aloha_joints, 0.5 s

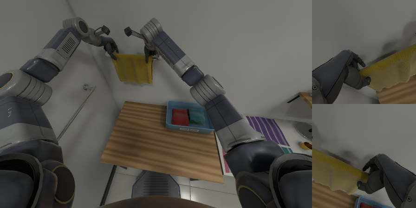R joints -8 85 -51 45 28 -76 55, 714 50 559, 17 18 -97, 97 -18 14, 21, tips 15 21 124, 15 72 125, 6 44 73, -10 40 65, -21 39 59. L joints 32 95 -75 41 92 -58 3, 745 249 559, 11 -23 -97, -98 12 -14, 20, tips 15 -23 124, 15 -72 125, 6 -43 74, -10 -40 65, -22 -39 59. Torso joints 772. Base. Head 0 52. Camera 111 2 886, 61 0 -79, 0 -100 0
[0.563, 1.650, -1.309, 0.721, 1.599, -1.009, 0.056, 0.21, 0.015, -0.023, 0.124, 0.015, -0.072, 0.125, 0.006, -0.043, 0.074, -0.010, -0.040, 0.065, -0.022, -0.039, 0.059, -0.135, 1.491, -0.887, 0.787, 0.481, -1.334, 0.967, 0.22, 0.015, 0.021, 0.124, 0.015, 0.072, 0.125, 0.006, 0.044, 0.073, -0.010, 0.040, 0.065, -0.021, 0.039, 0.059, 0.772, 0.000, 0.000, 0.000, 0.000, 0.908]

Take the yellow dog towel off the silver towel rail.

[0.562, 1.650, -1.309, 0.721, 1.599, -1.008, 0.056, 0.16, 0.015, -0.025, 0.124, 0.015, -0.071, 0.125, 0.006, -0.044, 0.074, -0.010, -0.041, 0.066, -0.021, -0.039, 0.060, -0.135, 1.491, -0.887, 0.787, 0.481, -1.334, 0.967, 0.15, 0.015, 0.024, 0.125, 0.015, 0.068, 0.125, 0.006, 0.044, 0.074, -0.010, 0.039, 0.066, -0.021, 0.039, 0.060, 0.772, 0.000, 0.000, 0.000, 0.001, 0.908]
